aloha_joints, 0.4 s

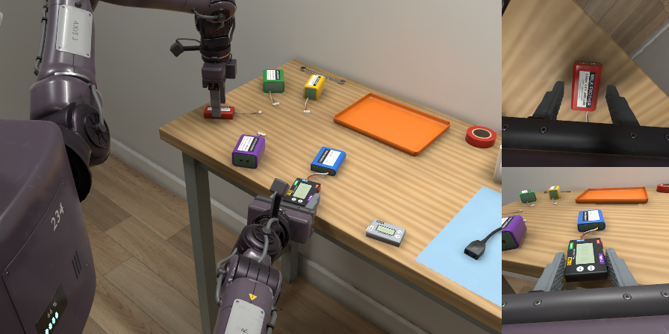R joints 67 -7 -98 81 3 -19 -110, 420 385 15, 31 93 -20, 95 -31 0, 53. L joints 23 126 -54 84 -67 35 68, 218 692 30, 0 -1 -100, 1 100 -1, 56. Torso joints 579. Camera 424 -413 668, -10 80 -59, 99 11 -2
[0.404, 2.195, -0.946, 1.474, -1.163, 0.612, 1.183, 0.51, 1.164, -0.126, -1.702, 1.410, 0.057, -0.335, -1.912, 0.49, 0.579]

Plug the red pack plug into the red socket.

[0.420, 2.170, -0.973, 1.483, -1.138, 0.583, 1.200, 0.51, 1.164, -0.125, -1.702, 1.410, 0.058, -0.333, -1.912, 0.34, 0.579]
